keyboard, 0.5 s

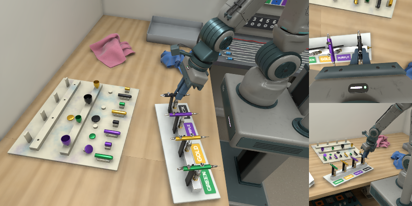R 123 439 498, -29 95 -4, -13 0 99, 11. Base. Camera 1341, 7 70 71, 100 -9 0

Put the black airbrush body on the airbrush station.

> a1 r1 z14
